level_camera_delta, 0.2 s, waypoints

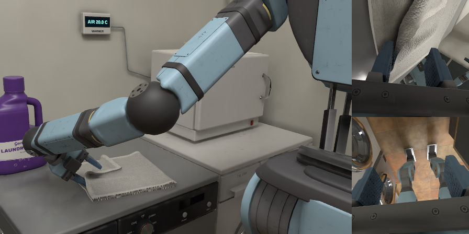R 808 298 1024, 0 100 0, 66 0 -75, 94. L -225 436 945, 66 64 38, 56 -76 32, 48. Camera 1328, 1 27 96, 100 -5 0

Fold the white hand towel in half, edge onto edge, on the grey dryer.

R499500500 L491487495500500500500
